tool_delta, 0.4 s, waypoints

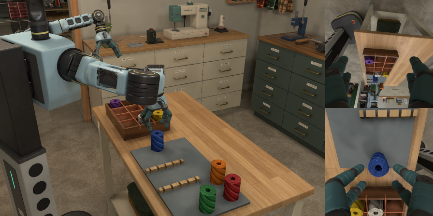R -26 622 1132, 0 100 0, -91 0 -42, 54, tips 19 -35 131, 19 35 131, -19 34 131, -19 -34 131. L -300 498 1676, 24 88 -42, 86 0 50, 112, tips 19 66 131, 19 -66 131, -19 -66 131, -19 66 131. Base. Camera 748, 0 44 90, 100 0 0

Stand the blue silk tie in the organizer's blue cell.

R502498548500500499504t500498500i500502500m500502500r500499500 L500500500 B500500500
